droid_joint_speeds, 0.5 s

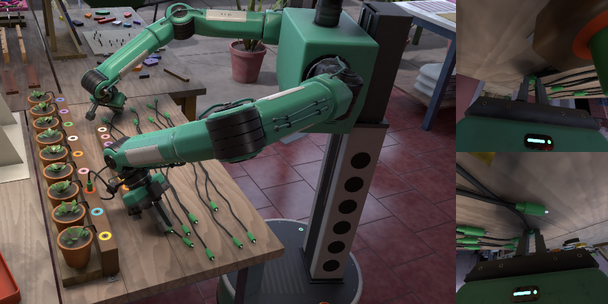R joints 90 11 -119 57 -91 102 -26, 686 -217 16, -22 -61 -76, 94 -33 -1, 12. L joints 100 46 -128 94 -79 98 8, 491 398 19, -53 36 -77, -57 -82 0, 14. Torso joints 592. Camera 465 1272 803, -11 -84 -54, -99 8 8

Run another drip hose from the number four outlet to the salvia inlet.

[0.13, 0.06, 0.04, 0.19, -0.02, 0.00, 0.20, 1.00, 0.12, 0.07, 0.06, 0.10, 0.02, 0.03, 0.05, 1.00, 0.001]
